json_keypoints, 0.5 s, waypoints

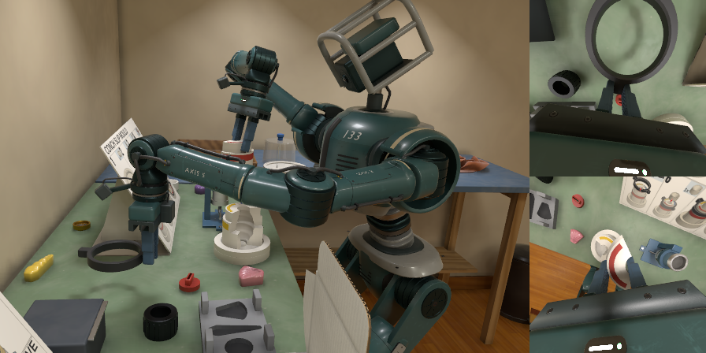R 352 -73 262, 24 9 -97, 35 -93 1, 31. L 591 122 87, 1 0 -100, -38 -92 0, 15. Base. Camera 670 922 482, -35 -90 -27, -94 35 5
{"right": {"points": [323.0, -82.8, 377.5, 343.4, -48.9, 261.4, 361.3, -96.2, 261.8]}, "left": {"points": [590.4, 122.6, 206.9, 584.8, 105.9, 86.9, 598.2, 138.2, 86.9]}, "base": [0.0, 0.0, 0.000]}

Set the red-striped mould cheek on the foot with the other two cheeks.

{"right": {"points": [308.1, 12.8, 322.6, 333.2, 34.2, 206.8, 340.6, 15.6, 206.7]}, "left": {"points": [590.2, 122.8, 207.9, 587.6, 112.7, 87.9, 595.5, 131.5, 87.9]}, "base": [-0.2, -0.1, 0.000]}
